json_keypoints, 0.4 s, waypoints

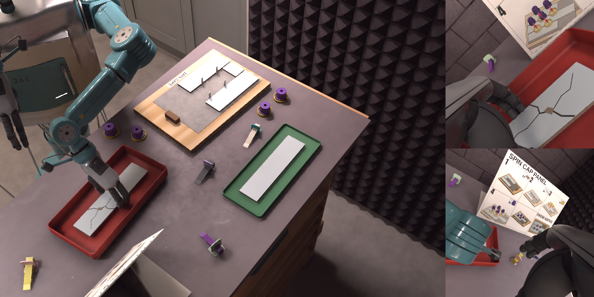R 508 -27 250, 0 0 -100, 100 0 0, 96, tips 15 -12 123, 21 106 124, 4 106 125. L 623 122 19, 1 1 -100, -79 -62 -2, 53, tips 14 -13 124, 24 -81 125, 7 -81 126. Base. Camera 1408 192 1130, -59 19 -79, 34 94 -3
{"right": {"points": [508.5, -27.1, 369.6, 450.5, -27.1, 249.6, 566.5, -27.1, 249.6], "thumb": [15.0, -12.0, 123.1], "index": [21.2, 105.6, 124.3], "middle": [4.0, 106.3, 125.3]}, "left": {"points": [621.5, 120.0, 138.6, 593.7, 99.1, 18.1, 651.3, 144.3, 19.2], "thumb": [14.5, -12.7, 124.1], "index": [24.1, -80.9, 125.4], "middle": [6.7, -81.0, 125.7]}, "base": [0.0, 0.0, 0.000]}

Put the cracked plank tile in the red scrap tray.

{"right": {"points": [508.5, -27.2, 369.6, 450.5, -27.2, 249.6, 566.5, -27.2, 249.6]}, "left": {"points": [620.9, 119.7, 137.7, 591.0, 97.3, 17.1, 653.4, 145.7, 18.4], "thumb": [14.4, -9.1, 124.1], "index": [24.1, -84.3, 125.4], "middle": [6.7, -84.4, 125.7]}}
